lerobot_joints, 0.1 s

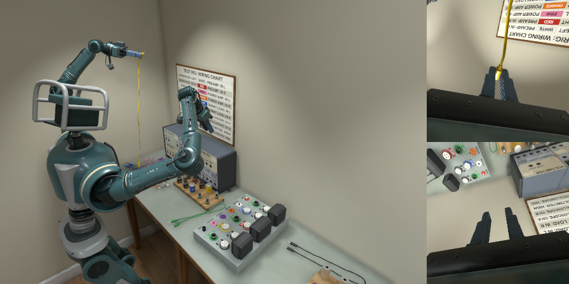R joints 114 39 -73 89 85 -103 49, 530 -201 1310, 50 0 -86, 0 100 0, 28. L joints -7 133 56 79 141 -55 -2, 439 223 1604, 79 -56 -23, 58 82 0, 10. Torso joints 447. Base. Camera -137 -1056 1779, 56 70 -44, 77 -64 -2
{"right_j1.pos": 113.8, "right_j2.pos": 39.0, "right_j3.pos": -73.0, "right_j4.pos": 89.5, "right_j5.pos": 84.8, "right_j6.pos": -102.8, "right_j7.pos": 49.1, "right_grip.pos": 25, "left_j1.pos": -6.5, "left_j2.pos": 132.8, "left_j3.pos": 56.0, "left_j4.pos": 78.5, "left_j5.pos": 140.7, "left_j6.pos": -55.1, "left_j7.pos": -2.1, "left_grip.pos": 9, "t1.pos": 447.0, "forward.pos": 0.0, "left.pos": 0.0, "turn_left.pos": 0.0}

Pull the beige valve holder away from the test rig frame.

{"right_j1.pos": 113.8, "right_j2.pos": 39.0, "right_j3.pos": -73.0, "right_j4.pos": 89.5, "right_j5.pos": 84.8, "right_j6.pos": -102.9, "right_j7.pos": 49.1, "right_grip.pos": 25, "left_j1.pos": -6.5, "left_j2.pos": 132.8, "left_j3.pos": 56.0, "left_j4.pos": 78.6, "left_j5.pos": 140.6, "left_j6.pos": -55.2, "left_j7.pos": -2.1, "left_grip.pos": 0, "t1.pos": 447.0, "forward.pos": 0.0, "left.pos": 0.0, "turn_left.pos": 0.0}
